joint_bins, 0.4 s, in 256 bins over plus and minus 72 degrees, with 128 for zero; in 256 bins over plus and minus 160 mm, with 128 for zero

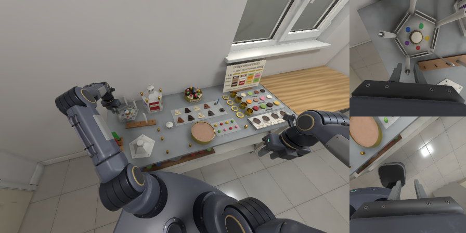R joints -27 -11 -29 118 -27 72 6, 301 -308 314, 0 0 -100, 0 -100 0, 35. L joints 41 49 4 57 -21 63 -23, 490 580 116, 0 1 -100, 13 -99 -1, 32. Torso joints 560. Base. Head 14 52. Camera 45 19 787, 60 15 -79, 24 -97 0

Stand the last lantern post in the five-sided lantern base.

128 128 128 128 128 128 128 82 125 120 128 127 129 137 127 74 128 128 128 128 128 128
